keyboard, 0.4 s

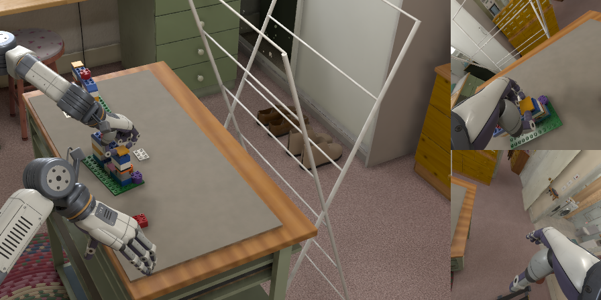R -165 919 858, 0 100 0, 100 0 -9, 96, tips 15 -12 123, 21 106 124, 4 106 125, -13 107 122, -28 104 102. L -239 1095 1404, 1 100 0, -78 1 -63, 16, tips 17 -25 106, 17 -68 107, 6 -44 68, -10 -41 61, -21 -40 55. Base. Camera 1214, 2 61 79, 100 -4 0

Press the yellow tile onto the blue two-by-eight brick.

L> f5 x2
